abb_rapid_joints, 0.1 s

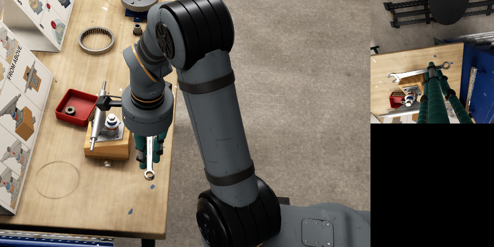R joints 5 54 28 122 -8 33 78, 378 -286 90, 1 -1 -100, -56 83 -1, 22. Torso joints 818. Camera 317 417 1076, -1 -63 -77, -100 -4 5
MoveAbsJ [5.3,54.0,28.5,122.1,-8.4,33.2,77.8], vmax, fine, tool0;
g_MoveTo 21.8;
Set_torso [817.5];

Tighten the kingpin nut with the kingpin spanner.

MoveAbsJ [11.6,47.7,25.4,117.5,-10.9,42.7,56.7], vmax, fine, tool0;
g_MoveTo 1.0;
